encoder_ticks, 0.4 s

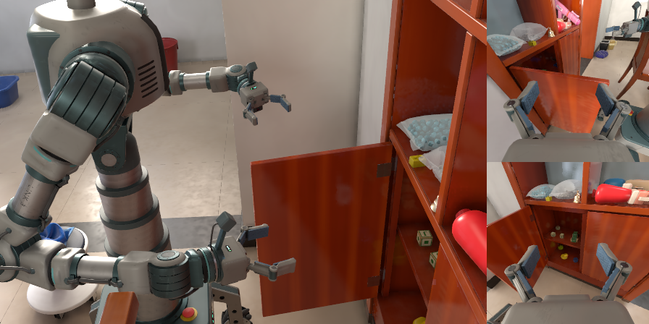R joints -37 1 23 132 88 -38 107, 335 -272 805, 93 34 -15, 34 -94 -2, 96. L joints -13 43 6 112 119 -59 93, 390 235 828, 38 -91 -18, -93 -36 -10, 96. Torso joints 298. Base. Camera 256 -963 1433, 3 85 -53, 99 -8 -8
1625,2060,2312,3555,3052,1615,3267,96,1901,2535,2119,3318,3403,1382,3108,96,298,0,0,2048

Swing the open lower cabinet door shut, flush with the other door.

1625,2060,2313,3555,3052,1615,3267,96,1915,2583,2052,3356,3290,1454,3200,53,298,0,0,2048
